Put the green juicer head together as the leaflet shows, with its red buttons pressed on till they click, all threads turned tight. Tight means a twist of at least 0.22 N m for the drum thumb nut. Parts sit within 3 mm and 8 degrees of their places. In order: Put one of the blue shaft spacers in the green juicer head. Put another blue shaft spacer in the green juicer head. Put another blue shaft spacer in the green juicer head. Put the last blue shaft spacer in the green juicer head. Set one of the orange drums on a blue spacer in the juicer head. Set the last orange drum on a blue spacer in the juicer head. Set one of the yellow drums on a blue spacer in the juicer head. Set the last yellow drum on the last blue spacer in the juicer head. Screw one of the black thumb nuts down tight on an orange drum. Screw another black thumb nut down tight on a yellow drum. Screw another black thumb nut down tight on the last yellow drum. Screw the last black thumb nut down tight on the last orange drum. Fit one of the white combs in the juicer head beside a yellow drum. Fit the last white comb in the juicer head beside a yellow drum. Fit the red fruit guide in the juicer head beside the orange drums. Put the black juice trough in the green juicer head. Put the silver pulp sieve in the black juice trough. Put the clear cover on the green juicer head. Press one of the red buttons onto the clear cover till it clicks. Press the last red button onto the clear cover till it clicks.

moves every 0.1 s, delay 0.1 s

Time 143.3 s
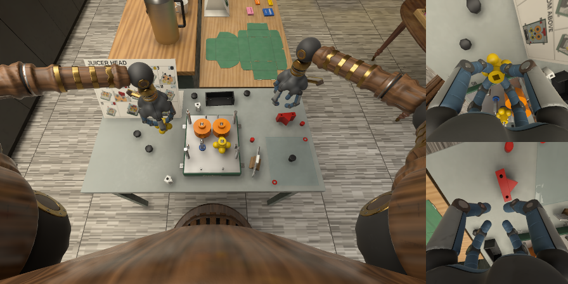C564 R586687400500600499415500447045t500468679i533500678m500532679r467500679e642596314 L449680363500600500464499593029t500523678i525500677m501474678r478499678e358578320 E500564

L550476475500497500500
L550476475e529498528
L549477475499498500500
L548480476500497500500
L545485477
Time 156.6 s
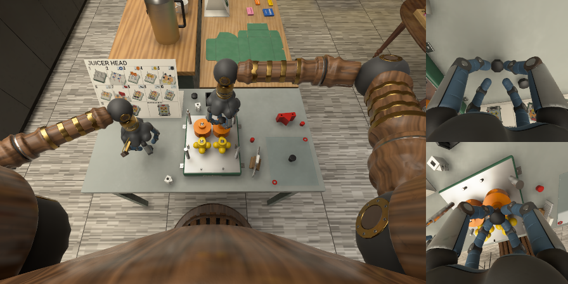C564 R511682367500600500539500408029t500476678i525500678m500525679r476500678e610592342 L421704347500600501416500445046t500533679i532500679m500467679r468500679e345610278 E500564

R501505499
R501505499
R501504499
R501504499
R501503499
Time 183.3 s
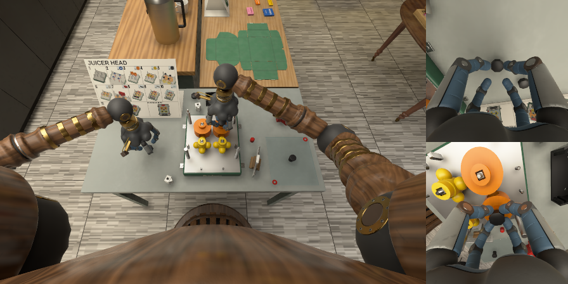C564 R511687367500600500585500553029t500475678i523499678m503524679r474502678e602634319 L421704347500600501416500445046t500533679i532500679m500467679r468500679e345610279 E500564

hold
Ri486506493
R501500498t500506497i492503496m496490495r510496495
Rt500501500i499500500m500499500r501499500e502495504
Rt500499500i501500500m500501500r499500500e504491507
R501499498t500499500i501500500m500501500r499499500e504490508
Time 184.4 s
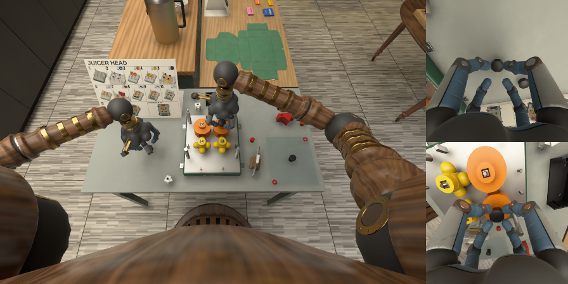C564 R510681367500600500585500553040t500470678i529501678m502530679r469501678e605626325 L421704347500600501416500445046t500533679i532500679m500467679r468500679e345610279 E500564

R501491499t500499500m499502500r499499500
hold
Rt500499501i501499501r500499500
hold
R502496499t500494501i507499501m499506500r494500501e502494504 L501502499t500501500i501500500m500499499r499500500
R503488499500499500500t500488500i512500500m499511500r489500500e506481511 L500508499
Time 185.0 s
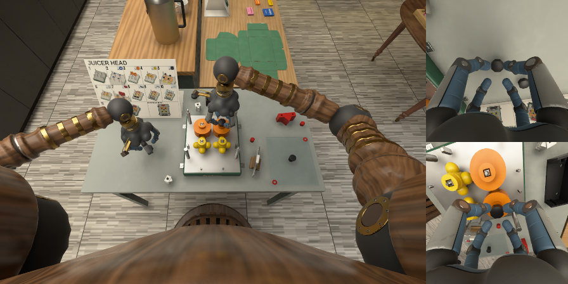C564 R511679367500600500585500553045t500468679i532500679m500532679r468500679e606622327 L421705347500600501416500445046t500533679i532500679m500467679r467500679e345610279 E500564

R510484501500496500500t500484500i516500500m500516500r484500500e512476511 L500514498m500499500
R524487506500491500500t500482500i518500500m500518500r482500500e521480502 L501520498i501500500
R538492509500487501500t500482500i519500500m500519500r481500500e530484492 L502520499
R549496512500483501500t500486500i516500500m500516500r484500500e536484486 L501513499
R555500514500481500500i510500500e537484483 L501506499500501500500
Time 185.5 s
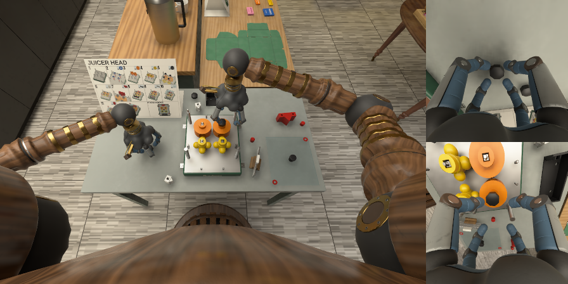C564 R523673370500600500575500566091t500444679i555500679m500554679r445500679e620611326 L421713347500600500416500445048t500534679i534500679m500466679r467500679e348614278 E500564

R556504514500480500500e534485481 L501502499
R554509513500480500500e531487480
R553514513500481500500e527488481 L500499499
R553517513500481499500e523494480
R553518513500481499500e518501479
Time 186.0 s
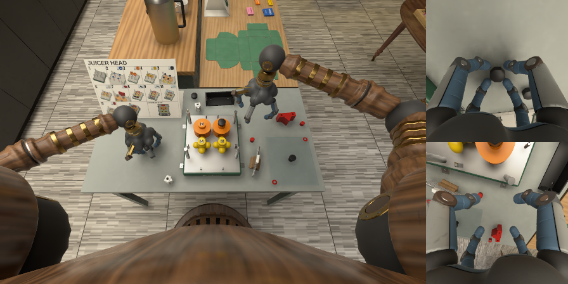C564 R556680379500600500542500591104t500438679i561500679m500562679r438500679e637605314 L420715347500600500416500446048t500534679i534500679m500466679r467500679e347614278 E500564

R552518513500481500500e516499481
R552518513500481500500e515494485
R551518513501482500500e514491488
R550517513501482499500
R545516511501483499500
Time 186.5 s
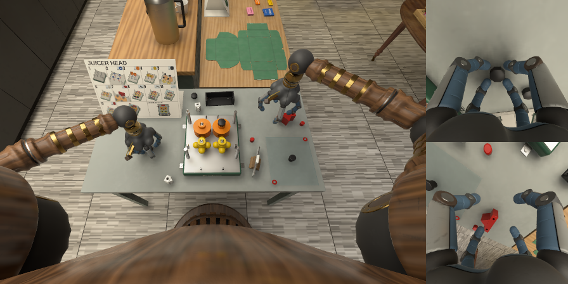C564 R581689387499600500511500599104t500438679i561500679m500562679r438500679e646602305 L420714347500600500416500446048t500534679i534500679m500466679r467500679e347614278 E500564

R537515509500487500500
R527512506500490500500
R517509503501494499500
R509506501501497499500
R503503500
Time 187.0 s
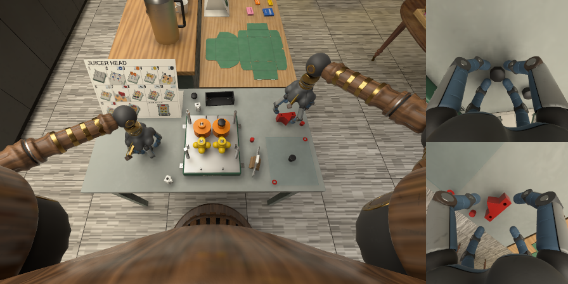C564 R597697391500600500490500600104t500438679i561500679m500562679r438500679e648602302 L420714347500600500416500446048t500534679i534500679m500466679r467500679e347614278 E500564

hold
hold
hold
hold
hold
R498499499 L499500499
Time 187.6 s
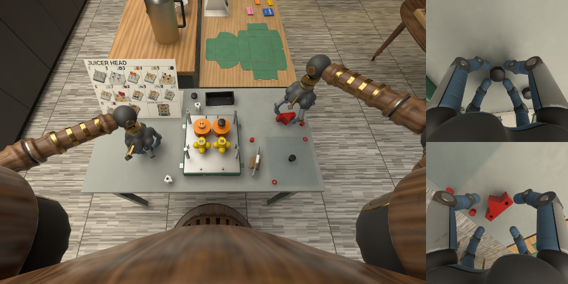C564 R598697391500600500490500599104t500438679i561500679m500562679r438500679e648602302 L420714347500600500416500446048t500534679i534500679m500466679r467500679e347614278 E500564

hold
hold
hold
Lt500495500i495500500m500505500r504500500
hold
Lt500495500m500506500r504500500
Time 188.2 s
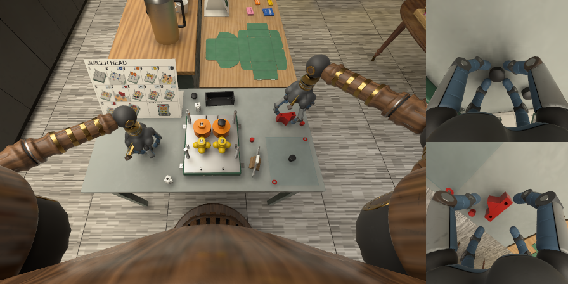C564 R597697391500600500490500599104t500438679i561500679m500562679r438500679e647603302 L420715347500600500416500446040t500529679i530500679m500470679r470500679e347614278 E500564

Lt500495500i495500500m500506500r505500500
Lt500495500i495500500m500506500
Lt500495500i495500500m500506500r505500500
Lt500500499i495500500m500501499r501500500
Lt500496497i494500497m500508496r506500497
Lt500491495i488500493m500514492r513500493
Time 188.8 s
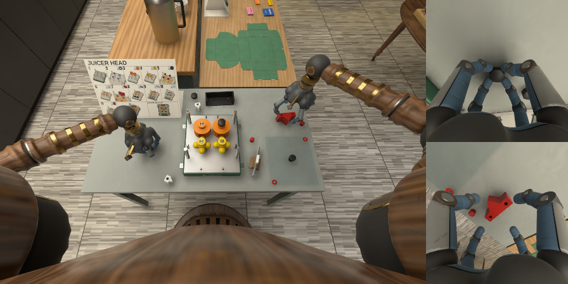C564 R597697391500600500490500599104t500438679i561500679m500562679r438500679e647603302 L420715347500600500416500446033t500526679i526500680m500474679r473500679e347614278 E500564

Lt500486494i483500490m500520490r518500491
hold
Lm500518491
Lt500489494r516500492
hold
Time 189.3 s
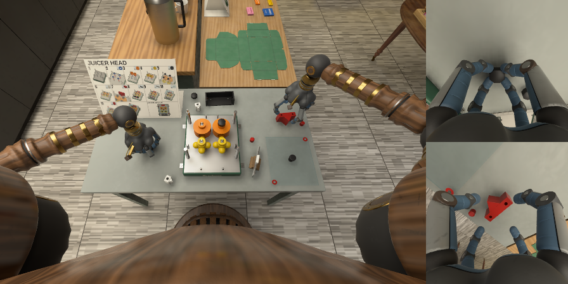C564 R597697391500600500490500599104t500438679i561500679m500562679r438500679e647603302 L420715347500600500416500446030t500524678i524500678m500475678r475500678e347614278 E500564

hold
L500493499
L500486499
L499477499
L501470499500499500500
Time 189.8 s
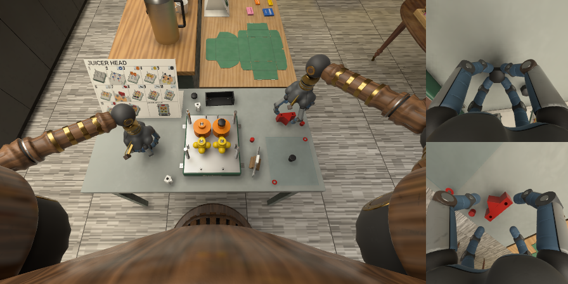C564 R597697391500600500490500599104t500438679i561500679m500562679r438500679e648603302 L420709347500600500416500446030t500524678i524500678m500475678r475500678e346611278 E500564

L512466499500494500500
L525466498499488500500
L540469498499482500500
L552472498500476500500
L557474498500473500500
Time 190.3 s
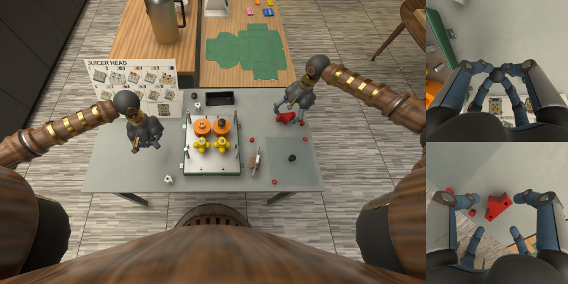C564 R597697391500600500490500599104t500438679i561500679m500562679r438500679e648603302 L436691346500600500434500425030t500524678i524500678m500475678r475500678e351616286 E500564

L558475498500473500500e539529535
Re499497504 L559476497500473500500e544527537
L559477497500473500500
L559480497500472500500
L560486497500472500500e557524531
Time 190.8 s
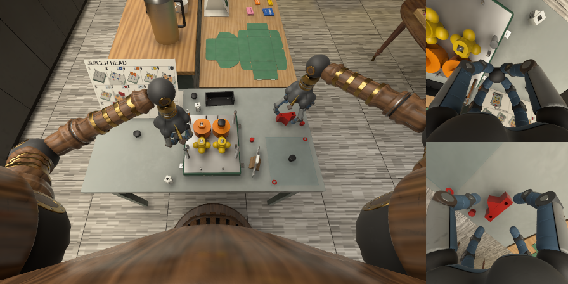C564 R597697391500600500490500599104t500438679i561500679m500562679r438500679e648602302 L468678346500600500480500402030t500524678i524500678m500475678r475500678e376632304 E500564

L560494497500472500500e548504540
L559500497500472500500e539484548
L557501497501473499500e537476548
L554501497501475499500e537474543
R499498499 L545503498501479499500e532476535
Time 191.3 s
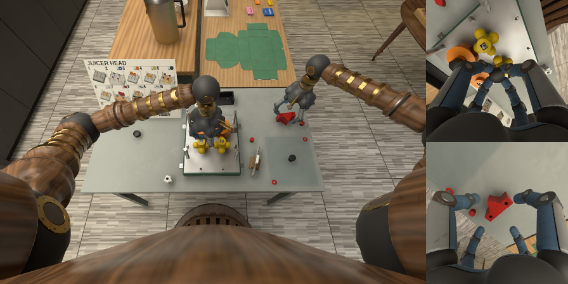C564 R597697391500600500490500599104t500438679i561500679m500562679r438500679e647602302 L500677344499600500532500405030t500524678i524500678m500475678r475500678e400626328 E500564

L534505498501484498500e524478527
L519508498500490498500e513487514
L506509499
L499506500
L498502499m499517492
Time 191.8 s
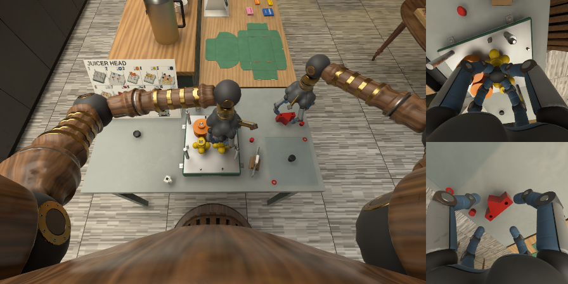C564 R597697391500600500490500599104t500438679i561500679m500562679r438500679e647602302 L510681344500600500547500412030t500524678i524500678m500475678r475500678e407620335 E500564

hold
hold
hold
L499501499
L499503499501500500500
